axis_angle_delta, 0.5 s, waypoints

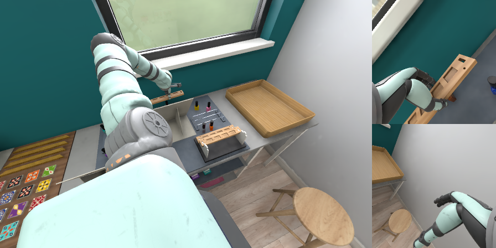R 498 -199 556, 0 0 -100, 100 0 0, 81, tips 13 -10 103, 18 89 104, 3 90 105. L 281 728 161, 0 0 -100, -24 -97 0, 35, tips 16 -15 105, 17 -64 106, 2 -63 106. Base. Head 60 48. Camera 70 70 667, 28 58 -77, 86 -50 -6

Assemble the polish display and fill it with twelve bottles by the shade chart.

right position: -0.3 0.1 0.2; rotation: -0.10 -0.99 0.02 0.2
left position: 0.2 -0.7 2.3; rotation: -0.02 -0.04 -1.00 4.5; gripper: 2.1; thumb: 0.0 -1.8 -0.4; index: 0.0 0.9 -0.1; middle: 0.0 0.8 -0.2
base: 0.0 0.0 0.0
head: -0.1 -0.1
